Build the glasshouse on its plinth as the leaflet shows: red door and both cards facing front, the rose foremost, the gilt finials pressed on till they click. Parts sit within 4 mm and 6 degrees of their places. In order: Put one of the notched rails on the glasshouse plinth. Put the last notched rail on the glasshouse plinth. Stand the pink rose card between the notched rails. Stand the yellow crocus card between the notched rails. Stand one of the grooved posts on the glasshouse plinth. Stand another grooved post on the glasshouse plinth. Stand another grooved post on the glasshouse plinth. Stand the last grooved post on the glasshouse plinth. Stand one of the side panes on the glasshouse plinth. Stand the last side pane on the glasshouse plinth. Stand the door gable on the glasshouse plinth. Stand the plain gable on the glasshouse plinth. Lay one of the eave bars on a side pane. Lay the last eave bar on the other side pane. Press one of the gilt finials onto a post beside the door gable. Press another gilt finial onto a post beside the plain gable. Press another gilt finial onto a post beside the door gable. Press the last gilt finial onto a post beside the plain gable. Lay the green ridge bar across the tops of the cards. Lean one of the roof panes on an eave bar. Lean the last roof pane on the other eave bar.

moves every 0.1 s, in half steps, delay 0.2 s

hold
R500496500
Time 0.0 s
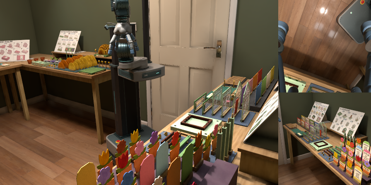C519 R474552597500600500584500555160t500407658i593500658m500593658r407500658e472496667

R500486500e500486500
R500476500e500476500
R500478500e500476500
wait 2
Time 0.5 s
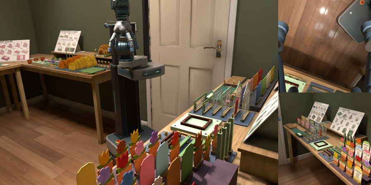C519 R474549597500600500584500555160t500407658i593500658m500593658r407500658e472493667

hold
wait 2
B500500495
B500500485
B500500471
R497500500 B500500459
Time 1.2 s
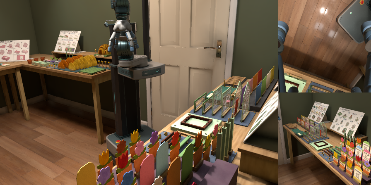C519 R474548597500600500584500555160t500407658i593500658m500593658r407500658e472492667

B500500448
B500500440
B500500432
B500500427
R499500502 B500500424
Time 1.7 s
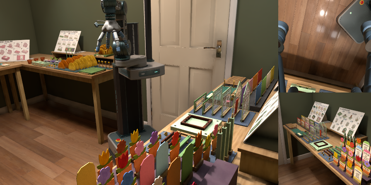C519 R458548600500600500590500543160t500407658i593500658m500593658r407500658e465492670

B500500424
B500500425
B500500428
B500500433
B500500441
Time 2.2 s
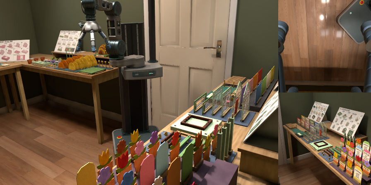C519 R424548615500600500599500513160t500407658i593500658m500593658r407500658e453492678

B500500451
R501500498 B500500462
B500500473
B500500486
R502498497 B502500496
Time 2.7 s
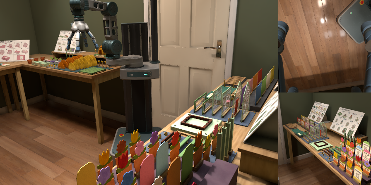C519 R405548630500600500600500493160t500407658i593500658m500593658r407500658e446492686

B507500501
B514500501
B523500501
R500500500 B530500500
B537500500
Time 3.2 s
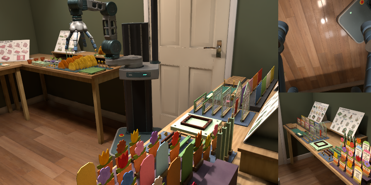C519 R403548629500600500599500490160t500407658i593500658m500593658r407500658e445492684

B544500500
B550500500
B555500499
B560500499
B564500499
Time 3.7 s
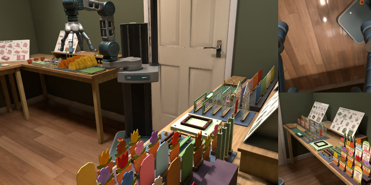C519 R401548607500600500600500490160t500407658i593500658m500593658r407500658e443492663

B567500500
B569500500
B571500500
B571500499
B571500499
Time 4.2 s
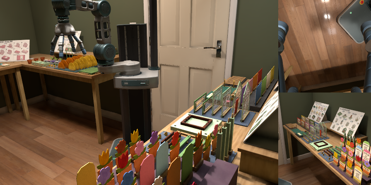C519 R397548572500600500599500490160t500407658i593500658m500593658r407500658e440492628

B570500499
B568500500
B565500500
B562500500
B557500499
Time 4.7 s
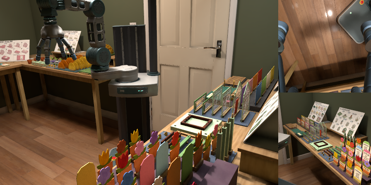C519 R393548538500600500599500490160t500407658i593500658m500593658r407500658e436492589

R500500500 B552500499
B546500500
B540500500
B533500500
B525500500
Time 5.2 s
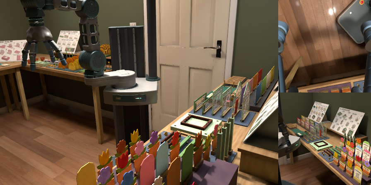C519 R390548504500600500599500490160t500407658i593500658m500593658r407500658e433492559

B518500500
B510500500
B503500501
B500500507
B500500516
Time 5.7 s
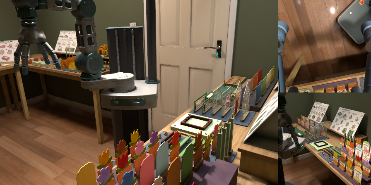C519 R389548492500600500599500490160t500407658i593500658m500593658r407500658e432492547

B500500527
R502500497 B500500537
B500500545
B500500552
B500500559
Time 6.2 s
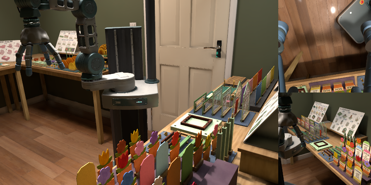C519 R395548486500600500600500497160t500407658i593500658m500593658r407500658e434492544

B500500565
B500500570
B500500575
B500500579
R503500500 B500500581
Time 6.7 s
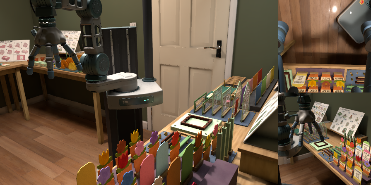C519 R414548472500600500599500517160t500407658i593500658m500593658r407500658e442492536

B500500581
B500500581
B500500580
B500500577
B500500573
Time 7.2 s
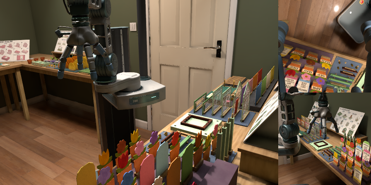C519 R448548459500600500589500545160t500407658i593500658m500593658r407500658e455492528

B500500568
B500500563
R498500499 B500500556
B500500548
R497500500 B500500540
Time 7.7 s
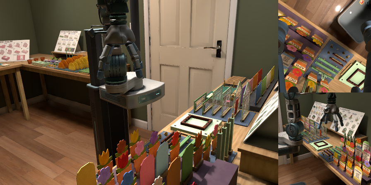C519 R483548457500600500572500570160t500407658i593500658m500593658r407500658e468492525

B500500531
B500500522
B500500512
R498500499
hold
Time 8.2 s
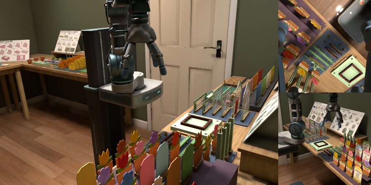C519 R499548460500600500561500579160t500407658i593500658m500593658r407500658e475492525

hold
hold
R506504499500508500500t500503500i497500500m500497500r503500500e492500507
R506508505500516500500t500512500i488500500m500488500r512500500e486500512
R505510509500518500500
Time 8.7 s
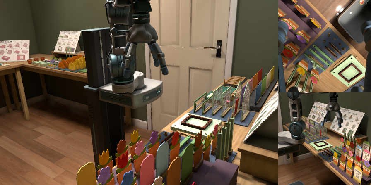C519 R500548460500600500561500579160t500407658i593500658m500593658r407500658e475492525

R505512509500524500500t500511499i489500499m500489499r511500499
R514522511500538500500t500511499i490500499m500490499r510500499
R521530516500552500500t500512500i489500500m500489500r511500500
R525536520500562500500t500513500i488500500m500488500r512500500
R525540520500566500500t500513500i488500500m500488500r512500500
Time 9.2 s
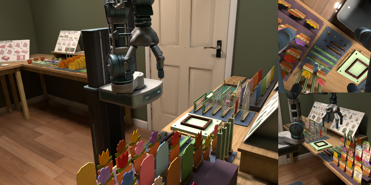C519 R502552461500600500576500565136t500423657i578500657m500578657r422500657e474492528

R525542520500568500500t500512500i488500500m500488500r512500500
R526540522500568500500t500512500i488500500m500488500r512500500
R526540522500570500500t500512500i488500500m500488500r512500500
R525540520500570500500t500512500i488500500m500488500r512500500
R525542520500568500500t500512500i488500500m500488500r512500500
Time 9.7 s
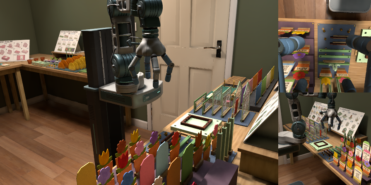C519 R508562467500600500599500511099t500443657i561500658m500561658r439500658e477492531

R524540521500568500500t500512500i488500500m500488500r512500500
R524540521500568500500t500512500i488500500m500488500r512500500
R525540520500570500500t500512500i488500500m500488500r512500500
R525544520500570500500t500512500i488500500m500488500r512500500
R524546521500568500500t500512500i488500500m500488500r512500500
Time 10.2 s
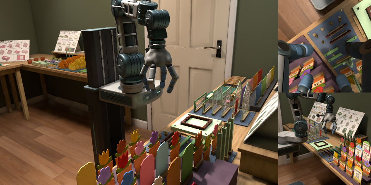C519 R515573472500600500587500451063t500462657i543500658m500543658r457500658e482493534

R524548521500568500500t500505500i487500500m500487500r513500500
R523554520498566499500t500505500i489500500m500489500r511500500
R522566517498558499500t500506498i492500497m500492497r508500497
R516574515501548498500t500501500i499500500m500499500r501500500
R511580511501534498500t500505498i491500497m500491497r509500497
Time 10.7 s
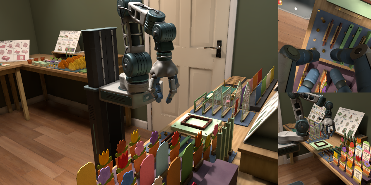C519 R521584476499600500548500412033t500475658i527500658m500527658r473500658e489493535

R508580506500522500500t500499501i501500501m500501501r499500501e528496454
R505578504498512499500t500503499i495500498m500495498r504500498e516498437
R502576501498506499500t500498501i503500501m500503501r497500501e509502426
R499570502i502500501m500502501r498500501e511508430
R500560500e515514441
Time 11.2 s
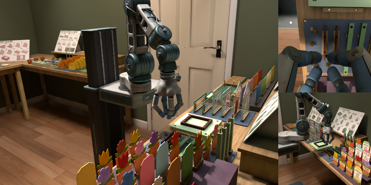C519 R524604479500600501516501401021t500480657i520500656m500520656r480500656e496492524

R500546500e514514455
R500532500e509510469
R500516500
R500504500
hold
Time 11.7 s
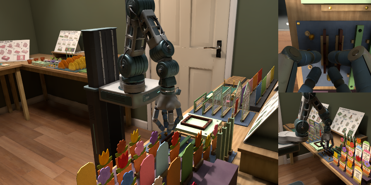C519 R524621479500600500514500401024t500479657i522500657m500522657r478500657e500495510

hold
R500512500
R502526501e510512477
R502536501e513518470
R499538502e516520469
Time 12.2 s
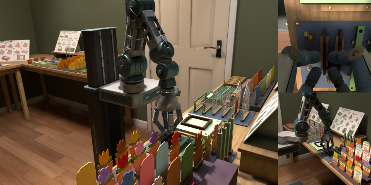C519 R525621479500600500514500401024t500479657i522500657m500522657r478500657e501495508

R497534500e514518475
R500524500e511514483
R500512500e505508491
hold
hold
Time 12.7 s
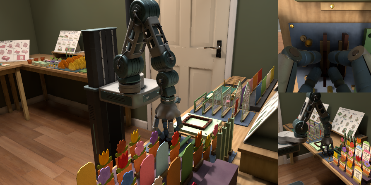C519 R524631480500600500514500401024t500479657i522500657m500522657r478500657e504500502

hold
R500500500t500504500i496500500m500496500r504500500
hold
Rt500504500i496500500m500496500r504500500
Rt500505500i496500500m500496500r504500500
Rt500499500i501500500m500501500r504500500
